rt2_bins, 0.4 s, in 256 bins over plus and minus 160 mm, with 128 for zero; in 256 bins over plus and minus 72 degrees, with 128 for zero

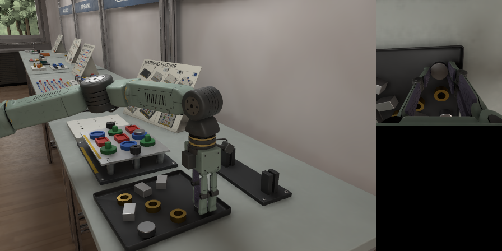R 630 -506 889, 0 0 -100, -18 -98 0, 38. Base. Camera 179 -1015 1305, 59 74 -31, 78 -63 0

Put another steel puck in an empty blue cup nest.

0 128 131 172 128 128 128 196 128 128 128
